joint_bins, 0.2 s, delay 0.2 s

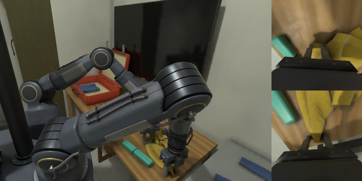R joints 32 44 20 103 -55 42 -51, 447 -310 13, 0 0 -100, 98 -21 0, 47. L joints -40 73 -12 72 -3 46 109, 484 -118 16, -1 -5 -100, 95 -31 0, 29. Torso joints 494. Base. Camera 14 -563 581, 58 71 -39, 79 -61 6

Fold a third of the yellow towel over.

127 128 126 129 125 125 131 83 128 128 128 128 128 128 128 67 128 128 128 128
